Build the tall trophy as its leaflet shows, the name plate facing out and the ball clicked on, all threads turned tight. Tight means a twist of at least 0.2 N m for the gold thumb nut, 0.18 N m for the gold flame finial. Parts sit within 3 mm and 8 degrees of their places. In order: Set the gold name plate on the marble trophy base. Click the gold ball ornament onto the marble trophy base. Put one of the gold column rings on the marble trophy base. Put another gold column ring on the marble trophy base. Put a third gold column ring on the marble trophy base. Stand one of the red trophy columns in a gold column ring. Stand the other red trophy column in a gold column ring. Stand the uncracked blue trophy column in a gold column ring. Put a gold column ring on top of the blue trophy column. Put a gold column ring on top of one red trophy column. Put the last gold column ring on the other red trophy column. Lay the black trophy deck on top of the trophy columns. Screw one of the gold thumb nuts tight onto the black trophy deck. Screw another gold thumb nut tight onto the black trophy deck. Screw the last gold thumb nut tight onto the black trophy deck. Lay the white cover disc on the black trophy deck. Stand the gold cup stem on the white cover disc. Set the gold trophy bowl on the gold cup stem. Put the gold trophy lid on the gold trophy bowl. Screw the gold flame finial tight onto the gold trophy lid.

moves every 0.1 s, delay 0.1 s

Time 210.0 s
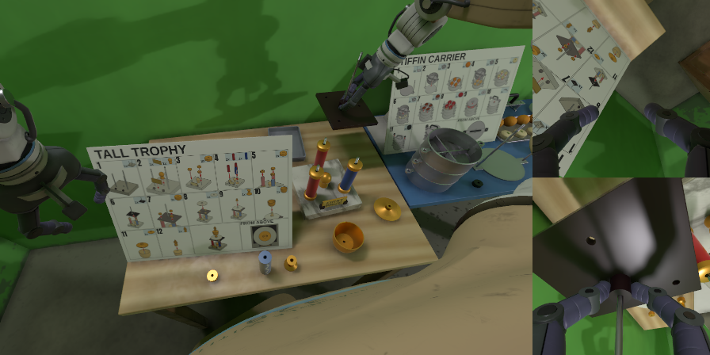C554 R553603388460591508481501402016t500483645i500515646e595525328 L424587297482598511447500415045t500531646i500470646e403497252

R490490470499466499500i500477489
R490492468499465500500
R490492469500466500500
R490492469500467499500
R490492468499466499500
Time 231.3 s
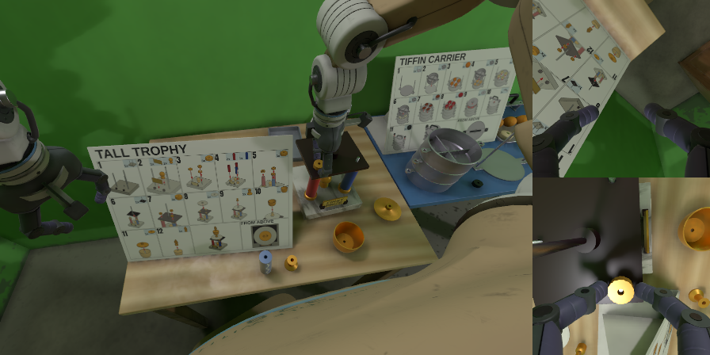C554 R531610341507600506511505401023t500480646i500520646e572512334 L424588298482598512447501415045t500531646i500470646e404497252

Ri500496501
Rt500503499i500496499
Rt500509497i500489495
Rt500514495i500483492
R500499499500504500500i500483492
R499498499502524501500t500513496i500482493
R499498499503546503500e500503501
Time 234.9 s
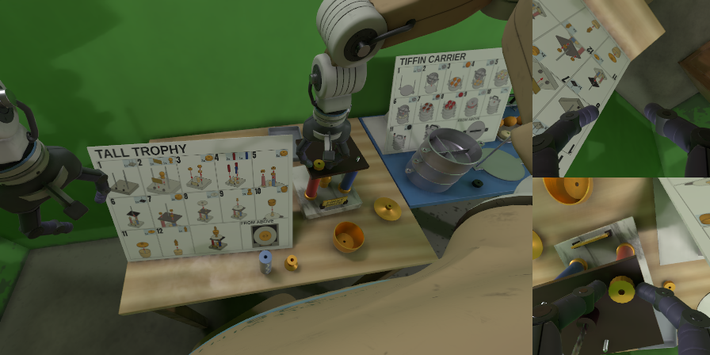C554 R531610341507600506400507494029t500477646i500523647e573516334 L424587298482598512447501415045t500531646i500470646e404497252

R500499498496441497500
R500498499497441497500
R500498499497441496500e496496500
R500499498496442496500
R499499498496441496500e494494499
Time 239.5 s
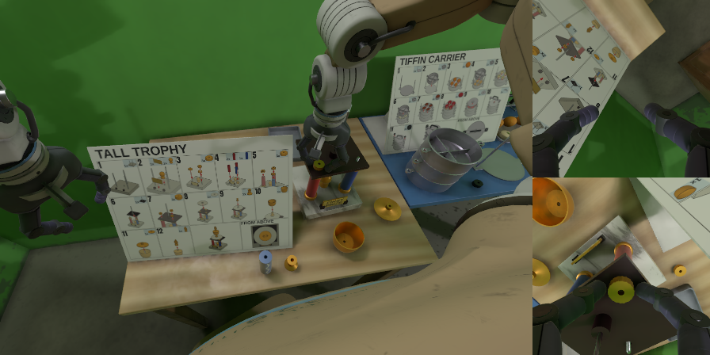C554 R531610341506600506403504525029t500477646i500522647e574516334 L424587298482598512447501415045t500531646i500470646e404497252

R499498499496441496500
R500499498496442496500e496497500
R500499498497442497500
R500498499497441497500e498496499
R500498499496441497500
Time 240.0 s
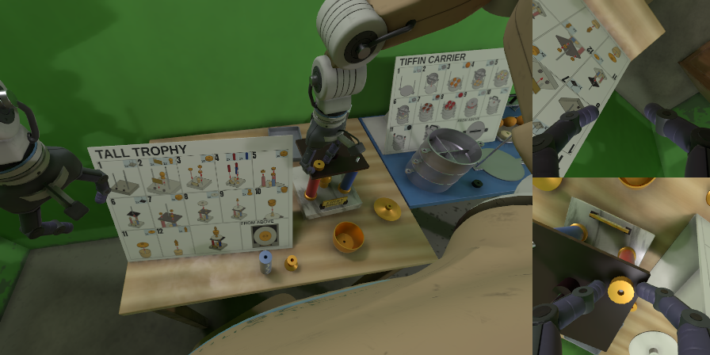C554 R531610341506600506433509426029t500476646i500522647e573514334 L424588298482598512447501415045t500531646i500470646e404497252

R499498498496442496500e495494499
R499499498497441496500
R499499499498456497500
R500499499499478499500
hold
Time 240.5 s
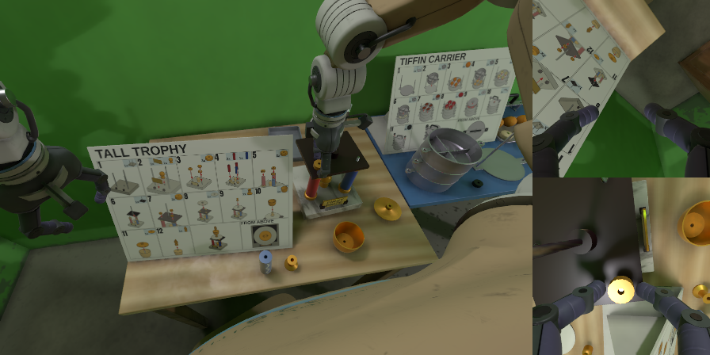C554 R531610341507600506509505401029t500476646i500522647e572512334 L424587298482598512447501415045t500531646i500470646e404497252

hold
hold
Rt500505500i500495500
hold
Rt500505500i500495500
Rt500502499i500496498
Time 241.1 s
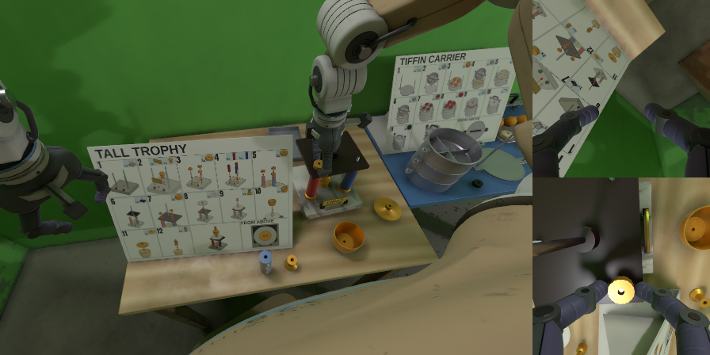C554 R531610341506600506511505401024t500480646i500520647e572512334 L424587298482598512447501415045t500531646i500470646e404497252

Rt500506497i500489495
Rt500511495i500482492
R500498499501513500500t500512495i500481492
R500498499502536502500t500512496i500482493e499502501
R500498499503552503500
R500498498504557503500
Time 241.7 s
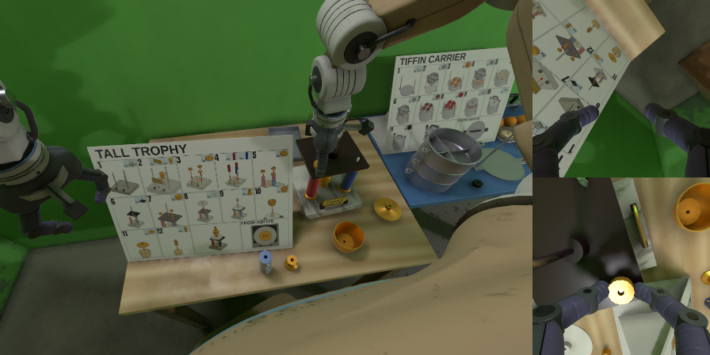C554 R531611341506600506467507406020t500481645i500518646e573513334 L424588298482598512447501415045t500531646i500470646e404497252

R500498498504558503500e499503501
R500498498504558503500
R500498499504559503500
R500498499504558503500
R500498498504559504500e501504501
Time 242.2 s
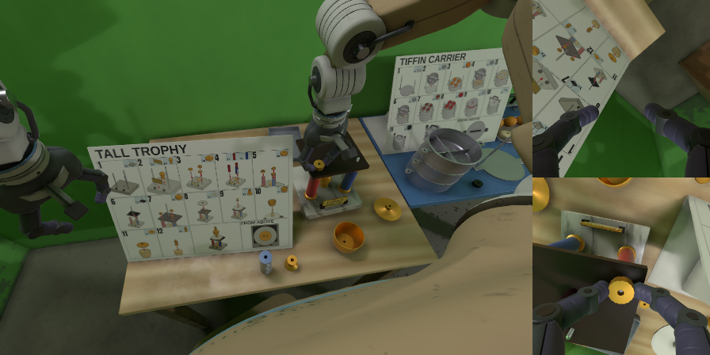C554 R531611341507600506402508484020t500481646i500518646e573516335 L424588298482598512447501415045t500531646i500470646e404497252

R500498498504558504500
R500498498504558503500
R500498498504559503500e499503501
R500498498503546503500
R500498498502522502500
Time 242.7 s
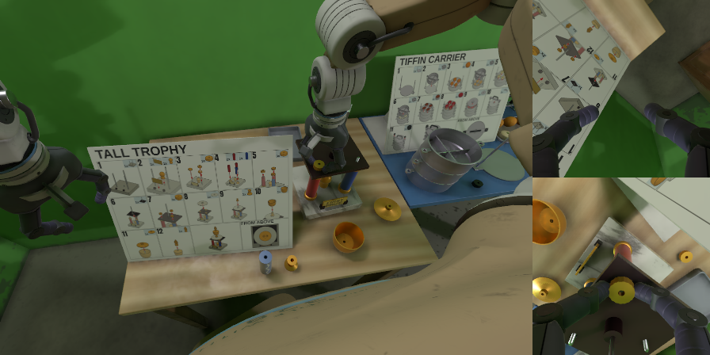C554 R531611341507600506430500571020t500482645i500518646e574517335 L424588297482598512447501415045t500531646i500470646e404497252

R500498499500506500500
R499498499500501500500
hold
hold
Rt500505498i500490497
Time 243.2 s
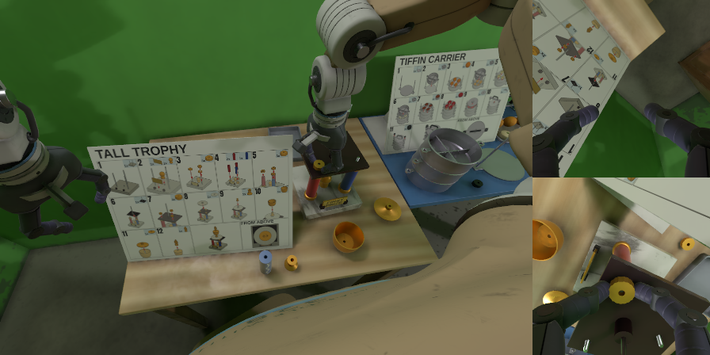C554 R531611341506600506438500579020t500482645i500518646e574518335 L424587298482598512447501415045t500531646i500470646e404497252

R500497499t500499500i500499500
Rt500498500i500502500
Rt500497500i500503500
hold
Rt500499500
R499499498499487499500t500499500i500501500
R499499498498464498500i500501500
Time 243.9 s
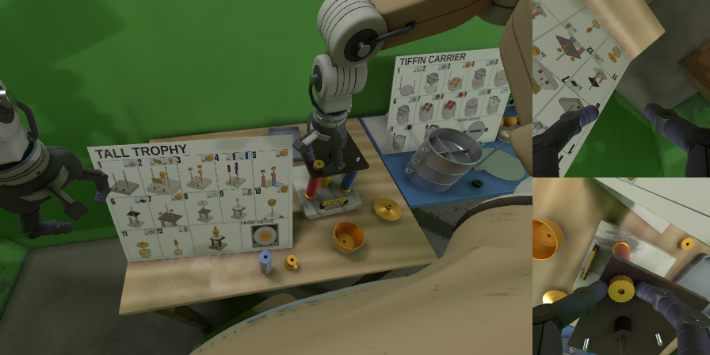C554 R531610341506600506438499579027t500478646i500522647e574517335 L424587298482598512447501415045t500531646i500470646e404497252

R499498498497448497500e495494499
R500498498497444497500
R500498498496442496500t500499501
R500498499496442496500
R500498499496441496500e496497500
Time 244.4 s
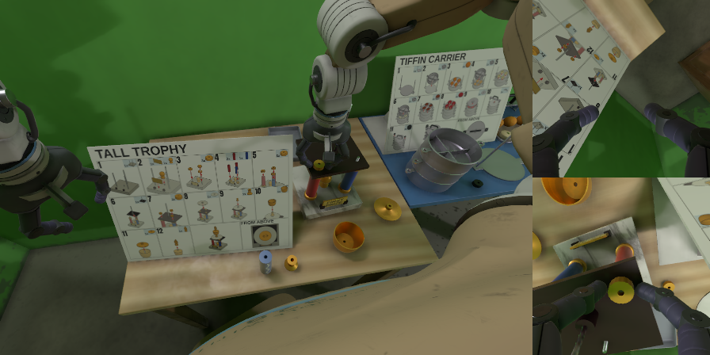C554 R531610341506600506400506504028t500477646i500522647e574516334 L424587298482598512447501415045t500531646i500470646e404497252

R500499498497442497500
R500499498497442497500e496495499
R500498499496442496500
R499498499496441496500
R499499498496441497500
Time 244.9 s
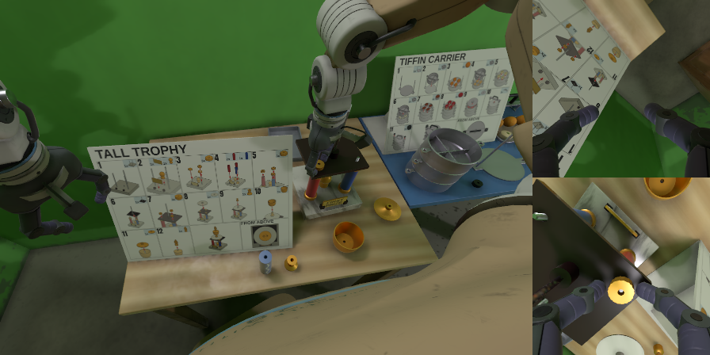C554 R531610341507600506459508409029t500477646i500522647e572513334 L424588298482598512447501415045t500531646i500470646e404497252

R500499498497453498500e497496499
R500499499499477499500
hold
hold
Rt500506500i500495500
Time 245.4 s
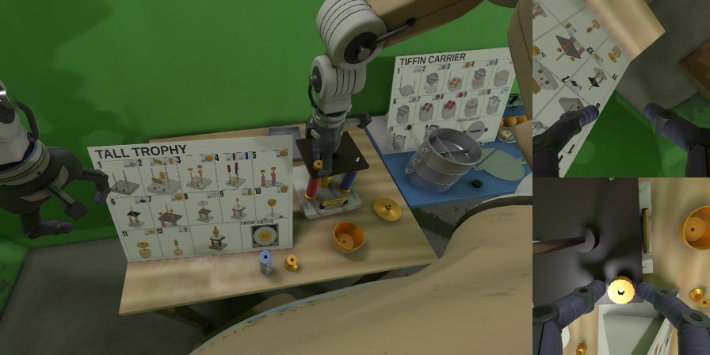C554 R531611341506600506511505401029t500477646i500522647e572512334 L424588298482598512447501415045t500531646i500470646e404497252

R500498498
Ri500495500
Rt500503498i500496498
Rt500508497i500489496
Rt500513495i500483493
R500498499500504500500t500513495i500483493
R500498499502523501500t500514495i500482493
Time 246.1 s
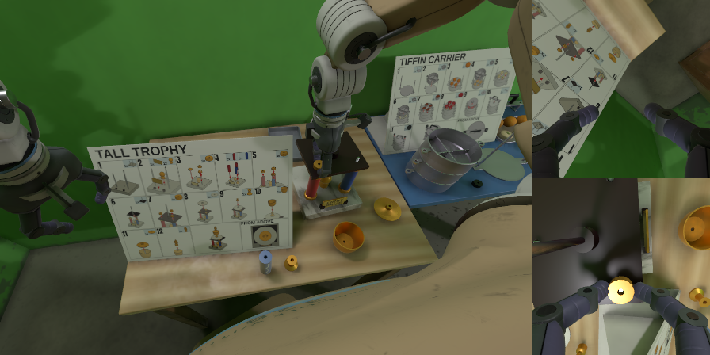C554 R531611341506600506510505401020t500481646i500518646e572512334 L424588298482598512447501415045t500531646i500470646e404497252

R500498498503545502500i500481493
R500498498504556503500
R500498498504557503500e500503501
R500498498504559503500
R500498498504559503500
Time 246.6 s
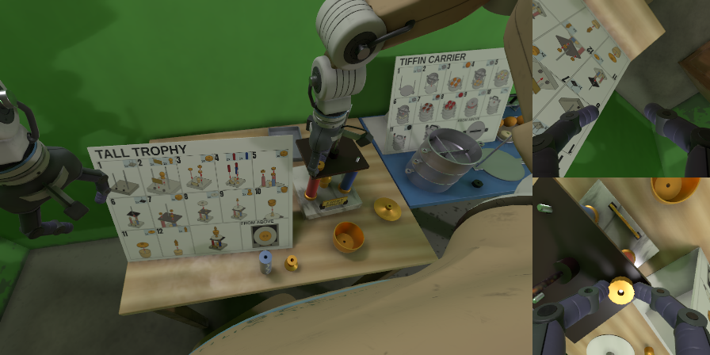C554 R531611341507600506431509428020t500482646i500518646e573514334 L424587298482598512447501415045t500531646i500470646e404497252

R500498498504558503500e500503501
R500498498504558503500
R500498498504559503500
R500498499504559504500
R500498499504558504500e500501500
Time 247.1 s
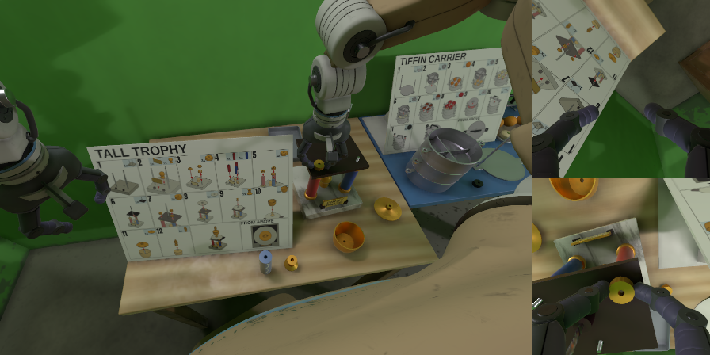C554 R531610341507600506402506517020t500482646i500518646e573516334 L424587297482598512447501415045t500531646i500470646e404497252

R500498498504554503500
R499498498503534501500
R499498499501513501500
Rt500512495i500482493
Rt500511495i500483493
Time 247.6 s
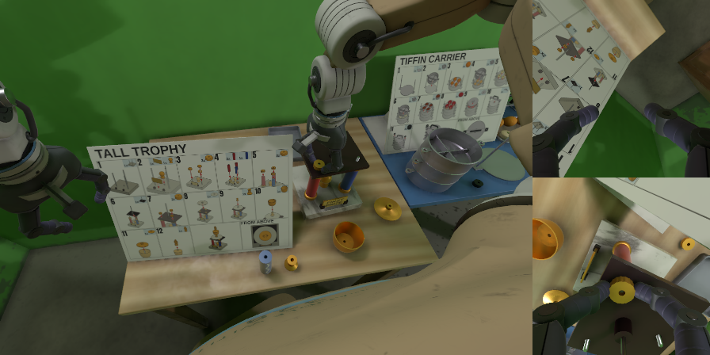C554 R531610341506600506439499579020t500482646i500519647e574517335 L424587298482598512447501415045t500531646i500470646e404497252

Rt500509497i500487495
Rt500503499i500496499
Rt500499500i500501500
Rt500497500i500503500
Rt500496500i500504500
R500498498
Ri500502500
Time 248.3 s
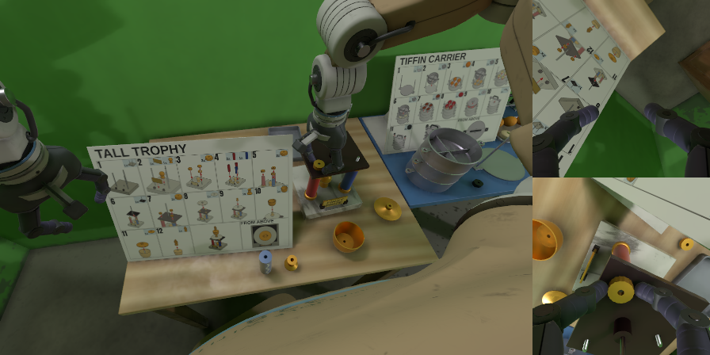C554 R531610341506600506438499579028t500477646i500522647e574517335 L424587298482598512447501415045t500531646i500470646e404497252

hold
R500498499500496499500
R500499499499476498500
R500499498497455497500
R500498498496444497500
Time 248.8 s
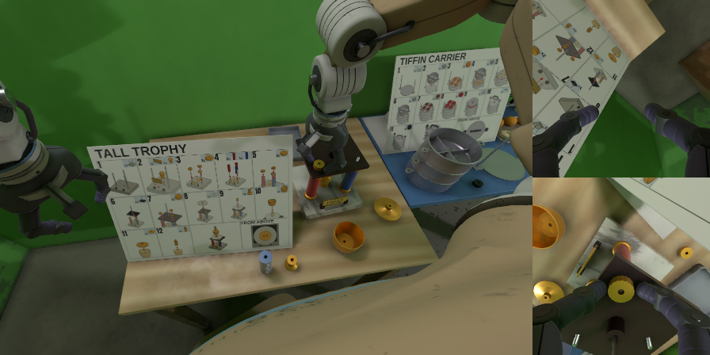C554 R531610341507600506416502554030t500477646i500523647e574517335 L424587298482598512447501415045t500531646i500470646e404497252

R500498499496442497500e497495499
R500498499496441497500
R499498498497441496500
R499498498497443496500
R499498499496442497500e496495499
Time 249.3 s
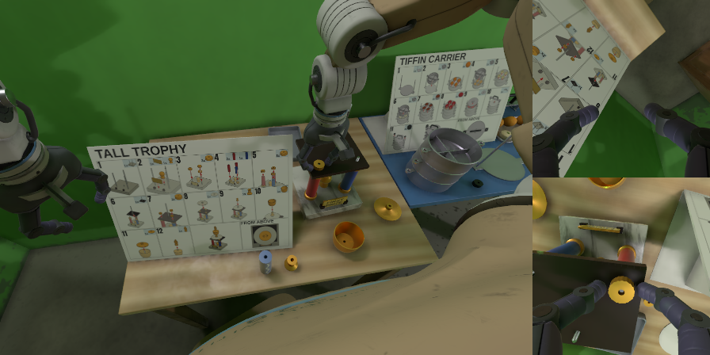C554 R531610341507600506413509451030t500477646i500523647e573515334 L424587298482598512447501415045t500531646i500470646e404497252

R500499499496442497500
R500499498497442497500
R500499498497442496500e495496500
R499499499497445496500
R499499499498465498500
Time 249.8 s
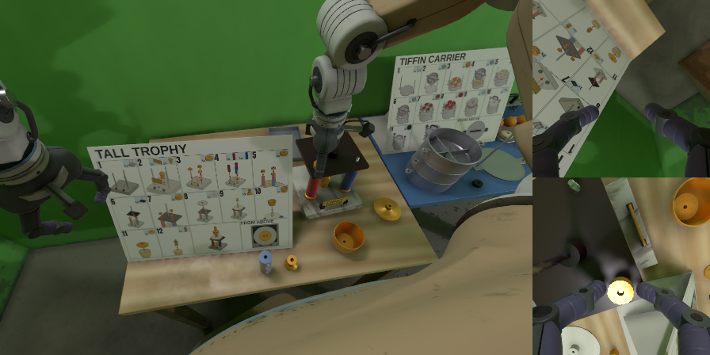C554 R531611341507600506500506400030t500477646i500523647e572513334 L424588298482598512447501415045t500531646i500470646e404497252

R500499498499487499500
R500498498500498500500
R500498499
hold
Rt500506500i500495500
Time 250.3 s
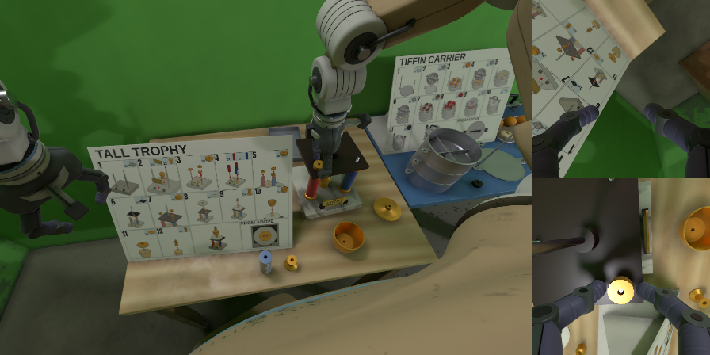C554 R531611341506600506511505401029t500477646i500523647e572513334 L424588298482598512447501415045t500531646i500470646e404497252

hold
Ri500495500
Rt500503499i500496499
Rt500507497i500489496
Rt500512495i500482493
R500499498500504500500t500513495i500482493
R500498498502524501500t500514495i500481493
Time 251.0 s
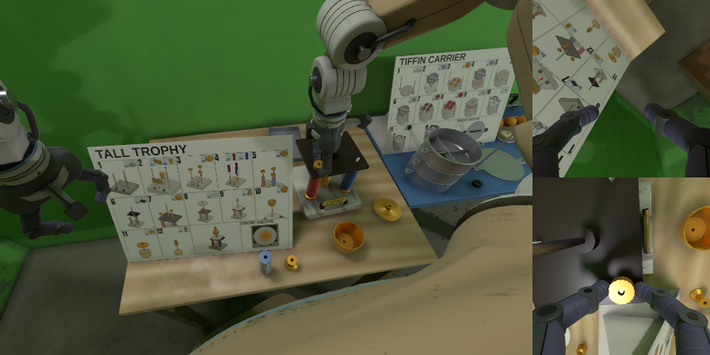C554 R531611341506600506510505401020t500482646i500518646e572513334 L424588298482598512447501415045t500531646i500470646e404497252

R500498498503545503500e499501500
R500498498504555503500
R500498498504558503500
R500498499504558503500
R500498499504558504500
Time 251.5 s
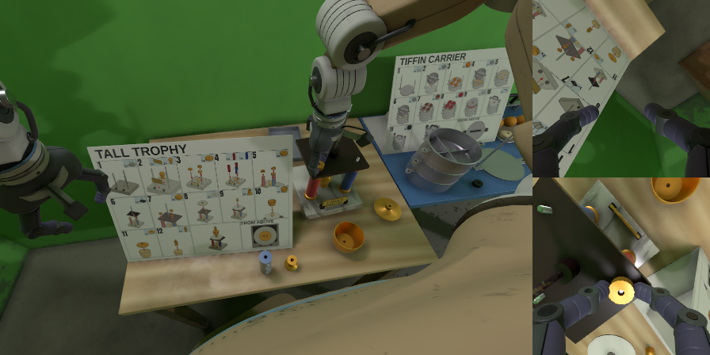C554 R531611341507600506431509428020t500482646i500518646e573515334 L424587298482598512447501415045t500531646i500470646e404497252

R499498499504558504500e500503501
R500499499504558503500
R499498499504559503500
R500498499504558503500
R500498499504558504500e500502500
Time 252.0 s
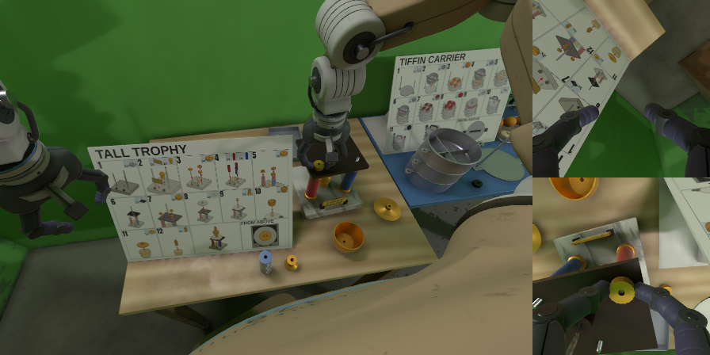C554 R531611341507600506404505527020t500482646i500518646e574517335 L424588298482598512447501415045t500531646i500470646e404497252

R500498499504554503500t500512495i500483493
R500498499502534502500
R500498499501513501500
hold
Rt500513495i500481492
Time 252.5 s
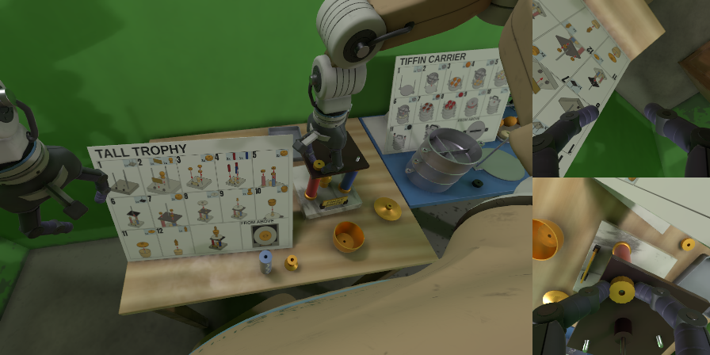C554 R531611341507600505438500579020t500482646i500519647e574518335 L424587298482598512447501415045t500531646i500470646e404497252

Rt500510497i500485495
Rt500503499i500495499
Rt500499500i500501500
Rt500497500i500503500
Rt500497500i500504500
hold
Rt500498500i500501500
R499498498
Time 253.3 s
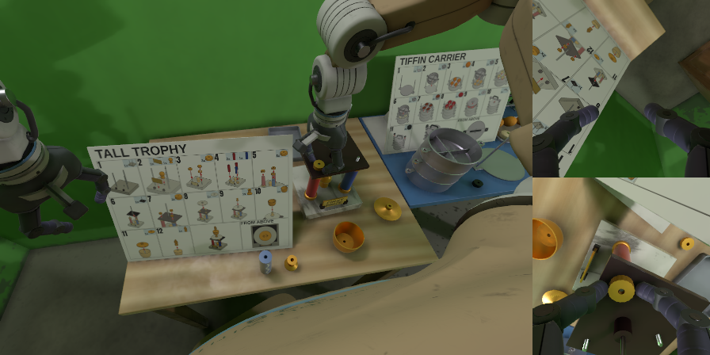C554 R531610341506600506438499579028t500478646i500523647e574517335 L424587298482598512447501415045t500531646i500470646e404497252

R499498498500496500500
R499498498499477498500
R500499498497455497500
R500499499496444497500e496495499
R500498499496441497500
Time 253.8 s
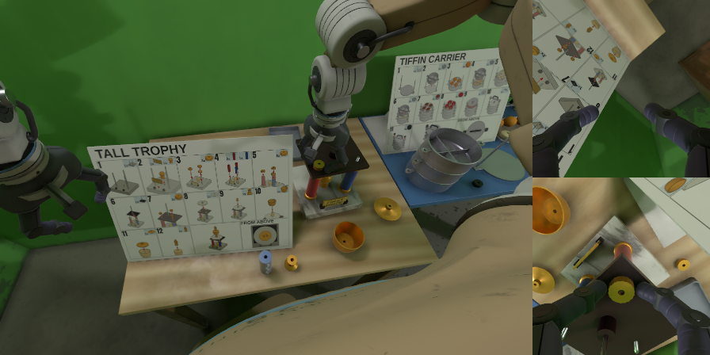C554 R531611341506600506406504535029t500477646i500523647e574516335 L424587298482598512447501415045t500531646i500470646e404497252

R500497498497442496500
R500498498496442496500
R500499499496443496500
R500499499496441497500e496495499
R499498498496442497500
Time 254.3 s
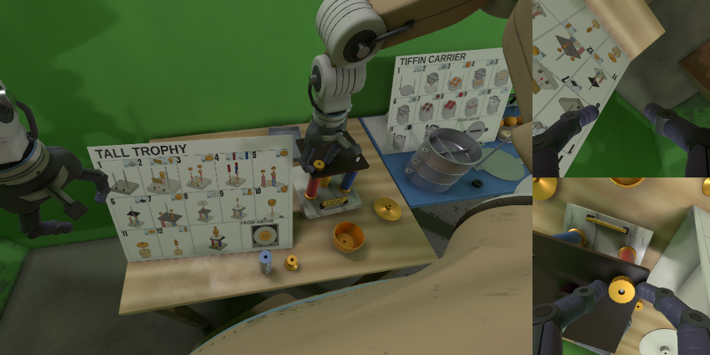C554 R531610341507600506419509442029t500477646i500522647e573515334 L424587298482598512447501415045t500531646i500470646e404497252

R499498498497442497500
R500499498497441497500
R500499499497445497500e496496499
R500499499498465498500
R500499499499487499500
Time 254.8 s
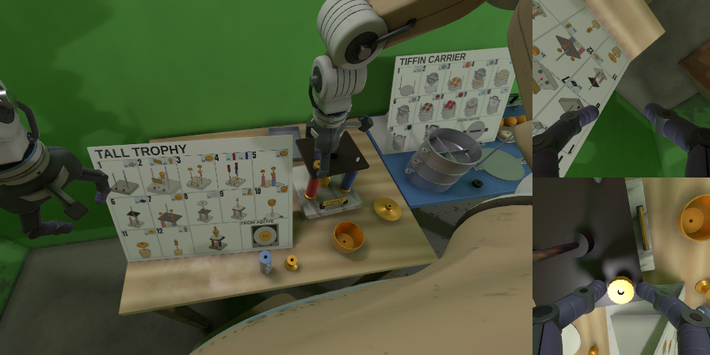C554 R531611341506600506509505401029t500477646i500522647e572512334 L424588298482598512447501415045t500531646i500470646e404497252

hold
hold
Rt500505500i500494500
hold
Rt500505500
Rt500504499i500494498
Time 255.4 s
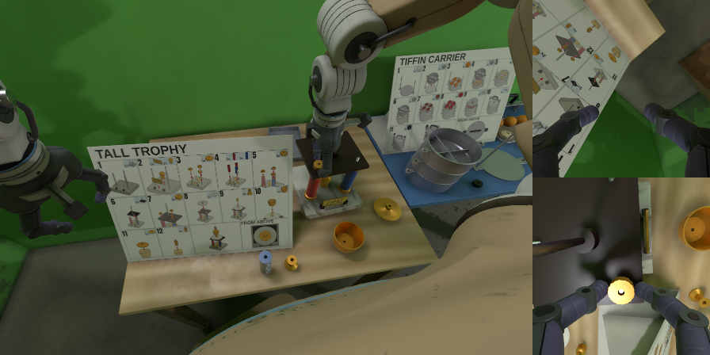C554 R531611341506600505511505401023t500480646i500520647e572512334 L424587298482598512447501415045t500531646i500470646e404497252

Rt500509496i500487494
Rt500512495i500482492
R500498498501504500500t500511495i500484493
R500498498502524501500t500512495i500482493
R499498498503545502500
R500498498504556503500e499503501
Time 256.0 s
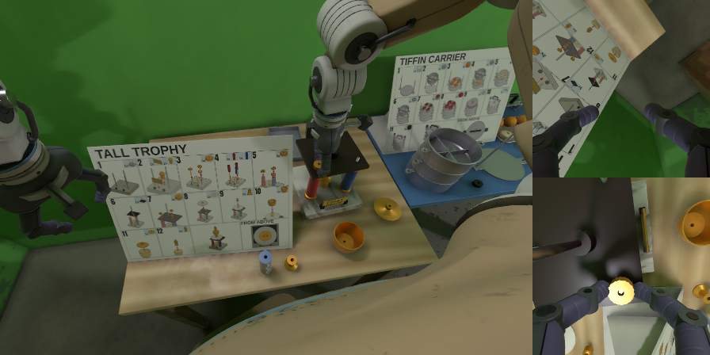C554 R531611341506600506488506401020t500481646i500518646e572513334 L424587298482598512447501415045t500531646i500470646e404497252

R500498498504559503500
R500498499504559503500
R500498499504559503500
R500498499505559504500e500503501
R500498499504559504500
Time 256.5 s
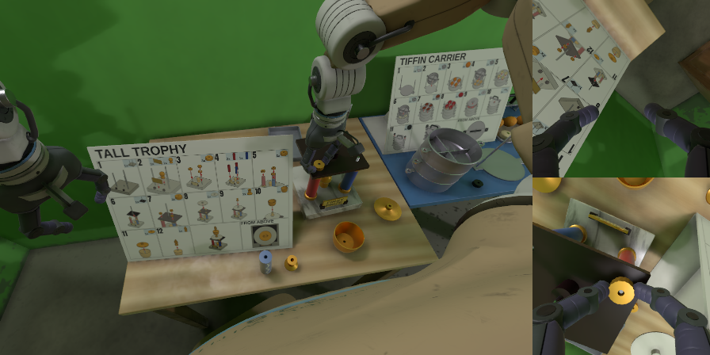C554 R531611341507600506407508463020t500481646i500518646e573515334 L424587298482598512447501415045t500531646i500470646e404497252

R500498499504560503500
R500498499504558503500
R500498498504558503500e500503501
R500497498504554503500
R500497499503535502500
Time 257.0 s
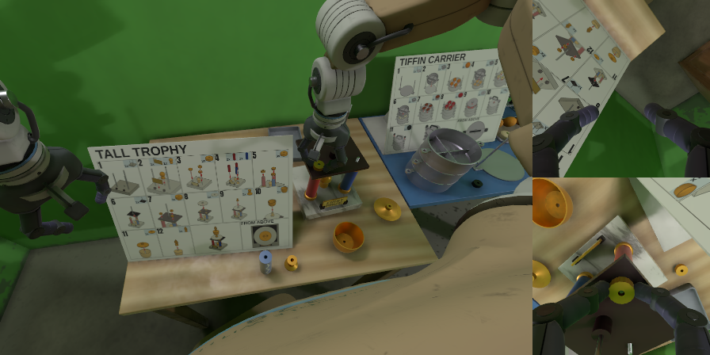C554 R531611341507600506423501564020t500482645i500518646e574518335 L424588298482598512447501415045t500531646i500470646e404497252

R500498499501513501500
hold
hold
Rt500506498i500490497
R500497499t500499500i500499500
Rt500498500i500502500
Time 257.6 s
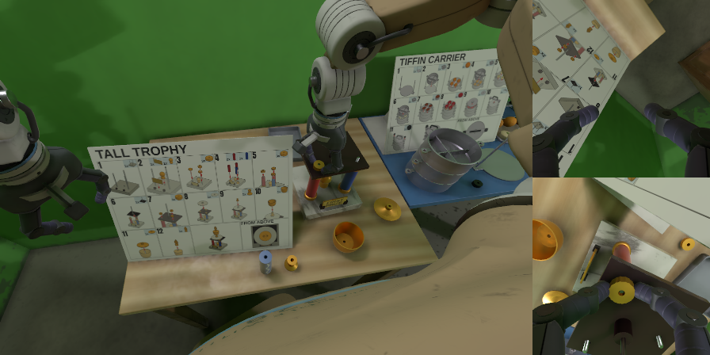C554 R531611341507600506438500579021t500481645i500519647e574518335 L424588298482598512447501415045t500531646i500470646e404497252

Rt500497500i500503500
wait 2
Ri500501500
Rt500499500
R499498498499487499500
R499498498498465498500e496495499
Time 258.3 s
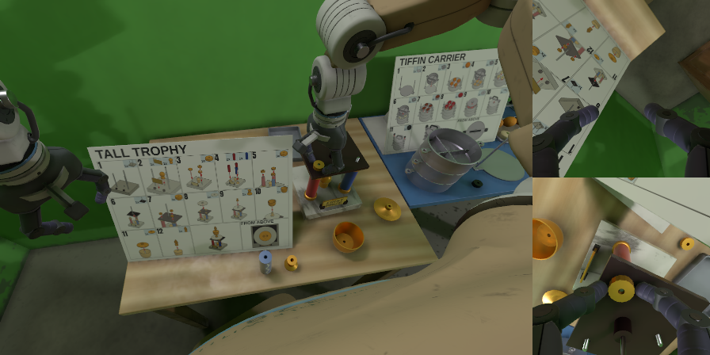C554 R531611341507600506437500577028t500478646i500522647e574518335 L424588298482598512447501415045t500531646i500470646e404497252

R500499498497448497500
R500498498496442497500
R500498499496442497500
R499498499497442496500e495495500
R499498499497442496500
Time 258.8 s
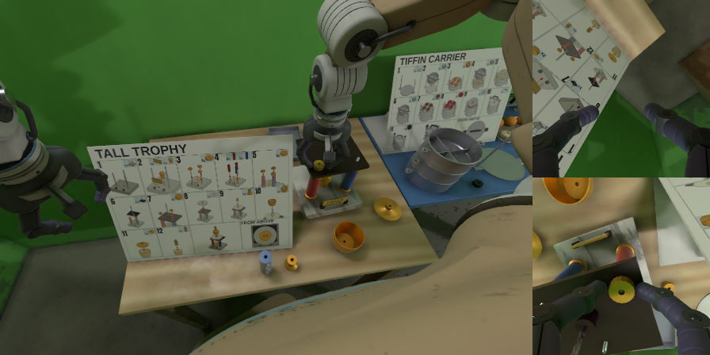C554 R531610341506600506400507493028t500477646i500522647e573515334 L424587298482598512447501415045t500531646i500470646e404497252

R500498498496441496500
R500499498496442496500e496495499
R500499499496441497500
R499498499496441497500i500501500
R500499498497442497500
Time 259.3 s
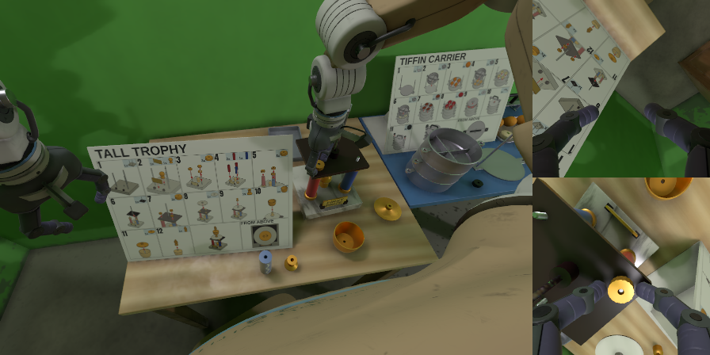C554 R531610341506600506460508409028t500477646i500522647e573513334 L424587298482598512447501415045t500531646i500470646e404497252

R500499498498454497500e496497500
R500499499499478498500
hold
hold
hold
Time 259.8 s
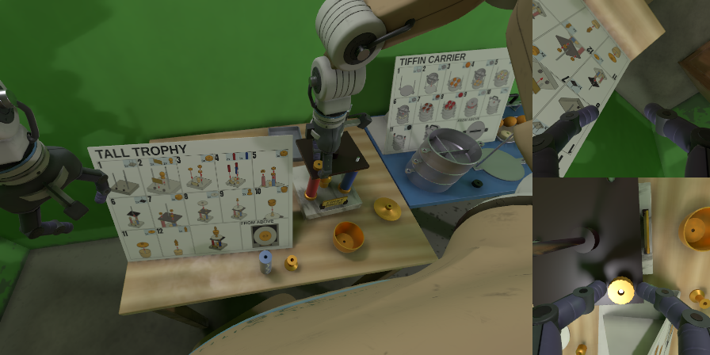C554 R531611341507600506511505401029t500477646i500523647e572513334 L424588298482598512447501415045t500531646i500470646e404497252

Rt500504500i500495500
hold
Rt500504500i500495500
Rt500501500i500497499
Rt500506498i500490496
Rt500511496i500483493
R499498498501512501500t500512495i500481492
R499498498502535502500t500513495
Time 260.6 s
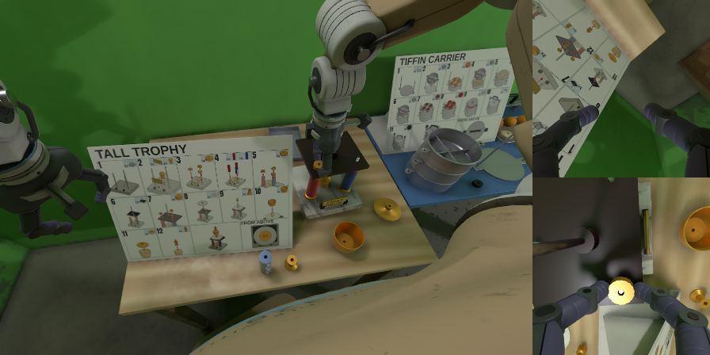C554 R531611341507600506509505401021t500481646i500518646e572513334 L424588298482598512447501415045t500531646i500470646e404497252

R500498499503552503500i500482493e500503501
R500498499504558504500
R499498498505559504500
R499498499504559503500e498503501
R500498499504559503500
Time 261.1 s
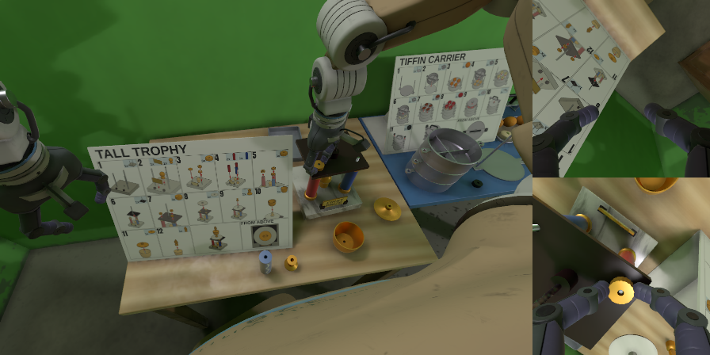C554 R531611341506600506424509435020t500481645i500518646e573515334 L424588298482598512447501415045t500531646i500470646e404497252

R500498499504559503500
R500498499504558504500
R500498499504559504500e501504501
R500498499504558503500
R500498499504559503500
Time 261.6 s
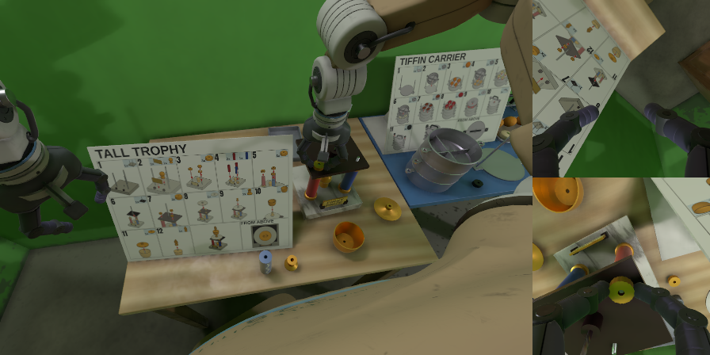C554 R531611341506600506412503547020t500481645i500518646e574517335 L424587298482598512447501415045t500531646i500470646e404497252

R500498499503545503500e499501500
R500498499502523502500
hold
hold
hold
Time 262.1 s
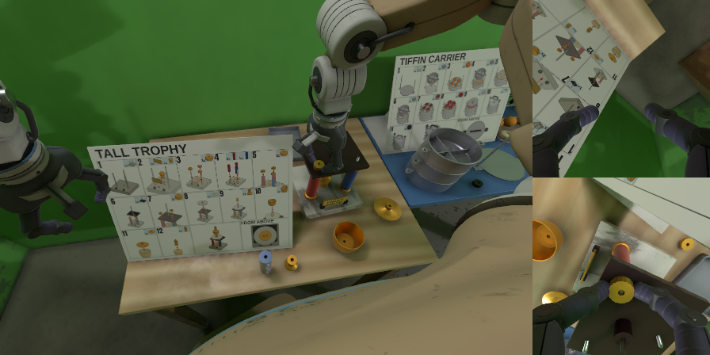C554 R531611341506600506438499579020t500482645i500518646e574517335 L424587298482598512447501415045t500531646i500470646e404497252

R500497499t500506498i500490497
Rt500501500i500499500
Rt500498500i500502500
Rt500497500i500502500
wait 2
R500498498499487499500i500501500
R499498498498465497500t500499500i500502500
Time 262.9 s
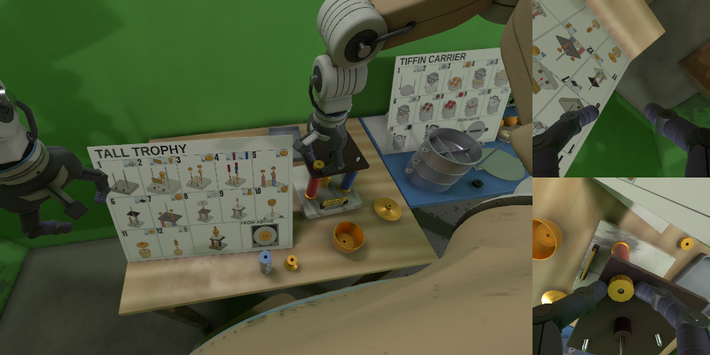C554 R531610341506600506433500574026t500478646i500521647e574517335 L424587298482598512447501415045t500531646i500470646e404497252

R499499498497449497500
R500499498496442497500
R501498498496441496500e496494499
R500498499496441496500
R499498499496441497500
